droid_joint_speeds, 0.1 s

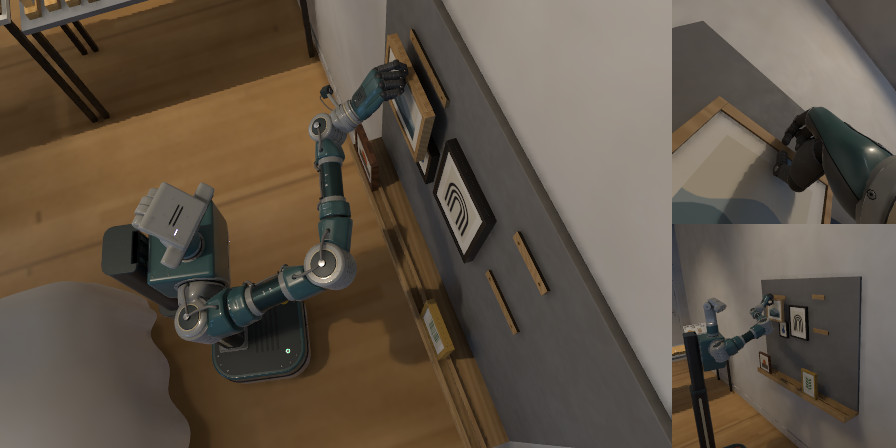R joints 108 -6 -84 79 -15 -73 87, 615 260 1421, 98 17 -8, 7 7 99, 3, tips 18 33 107, 19 57 109, 7 45 62, -10 43 55, -22 42 51. Torso joints 682. Base. Camera 422 -443 2326, -1 38 -92, 99 -12 -7

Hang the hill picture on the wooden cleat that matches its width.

[0.47, -0.01, -0.20, -0.30, 0.45, 0.26, 0.21, 1.00, 0.000, 0.000, 0.000, 0.000, 0.000, 0.000, 0.000, 0.000, 0.000, 0.000, 0.000, 0.000, 0.000, 0.000, 0.000, -0.004, 0.000, 0.000, 0.00]
